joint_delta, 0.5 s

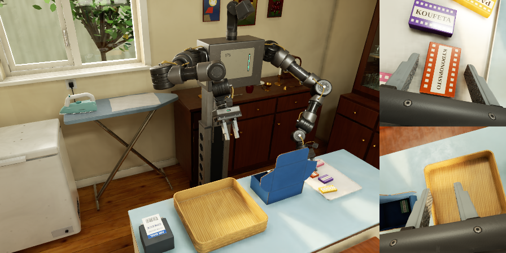R joints 93 45 -82 110 -83 -26 -28, 615 -292 1230, 56 0 -83, 0 -100 0, 34. L joints 57 36 -118 87 -2 -51 -61, 550 280 843, 64 6 -77, 10 -99 0, 70. Torso joints 937. Base. Camera 1467 -809 1795, -83 32 -47, 37 93 -1

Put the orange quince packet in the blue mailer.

R500500500500500500501500 L501501502502493499502477 B500500500
